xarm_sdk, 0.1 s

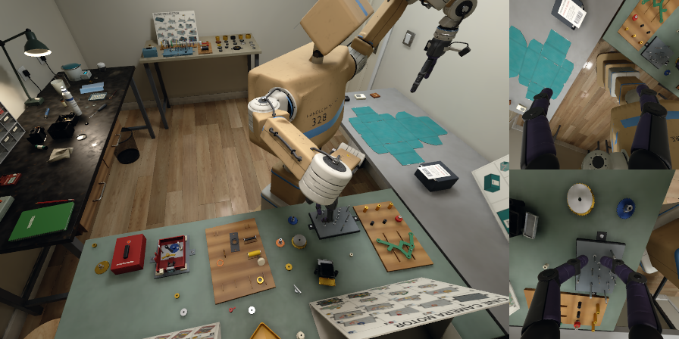R 262 -204 105, 0 0 -100, -85 53 0, 18, tips 0 -17 146, 0 17 147. L 298 282 478, 0 0 -100, 0 -100 0, 126, tips 0 75 146, 0 -74 147. Base. Camera 435 -757 888, -48 51 -71, 73 68 -1
right.set_servo_cartesian([261.8, -204.3, 105.0, 179.8, -0.3, -122.0])
right.set_gripper_position(119)
right.move_thumb(0.0, -17.3, 146.1)
right.move_index(0.0, 17.0, 146.6)
left.set_servo_cartesian([297.7, 282.4, 477.9, 179.9, 0.1, 0.0])
left.set_gripper_position(850)
left.move_thumb(0.0, 74.6, 146.0)
left.move_index(0.0, -74.1, 146.5)
base.move(0.0, 0.0, 0.0)

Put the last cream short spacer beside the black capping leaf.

right.set_servo_cartesian([291.2, -206.2, 102.8, 180.2, 0.0, -141.0])
right.move_index(0.0, 17.2, 146.6)
left.set_servo_cartesian([298.1, 282.5, 477.7, 180.0, 0.1, 0.0])
